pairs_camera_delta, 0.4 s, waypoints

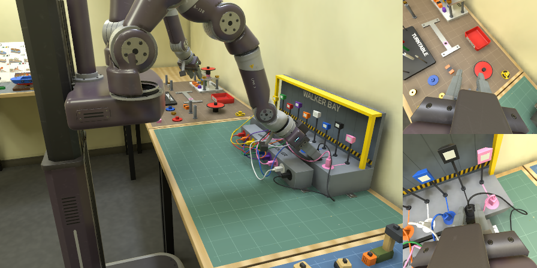R 347 59 995, 75 58 32, 11 38 -92, 24. L -27 -287 1579, 31 46 83, 89 18 -43, 36. Base. Camera 531, -1 -92 -38

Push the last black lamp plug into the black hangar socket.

R: position x=-13 y=-13 z=-6 rotation rx=+0.1 ry=-0.2 rz=+0.5 grip=+1 | L: position x=-1 y=+0 z=+0 rotation rx=+0.0 ry=+0.0 rz=-0.1 | base forward=+0 left=+0 turn_left=+0.0
